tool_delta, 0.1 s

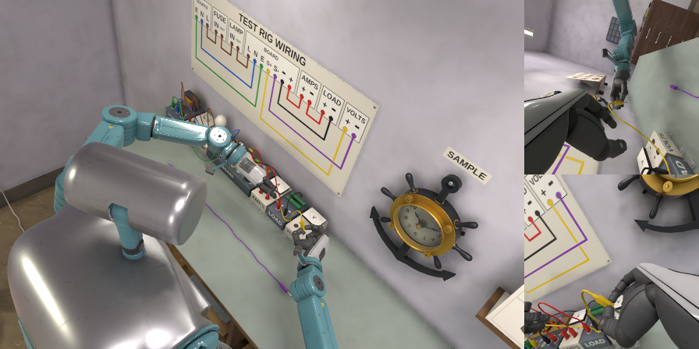R 245 970 697, -42 31 85, 89 0 45, 1, tips 18 34 106, 19 56 108, 7 45 64. L 147 946 800, 64 77 -3, -49 44 75, 13, tips 15 -27 124, 15 -67 126, 7 -43 74. Base. Camera 1136, 10 73 67, 99 -13 0

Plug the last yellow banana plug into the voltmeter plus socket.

R500500500500500500499t500503499i500497497m500500500 L505446505510500501501t500500500i500500500m500500500
